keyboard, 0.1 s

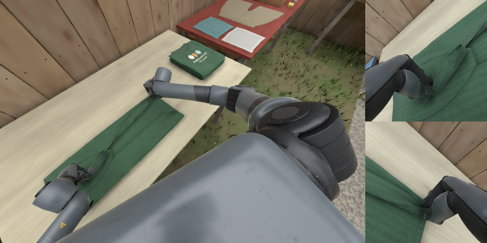R -183 622 531, -1 100 0, -77 -1 64, 0, tips 16 35 124, 24 49 124, 6 49 124, -13 48 121. L -422 619 73, 3 100 -3, 79 -4 -61, 0, tips 15 -39 124, 24 -52 125, 6 -52 125, -13 -47 121. Base. Camera 1452, 0 87 49, 100 0 0

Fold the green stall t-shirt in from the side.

R> thumb -1 -5 3 index 1 5 3 middle 0 4 1 ring 0 3 1 L> thumb -1 6 4 index 1 -5 3 middle 0 -4 2 ring -1 -4 1
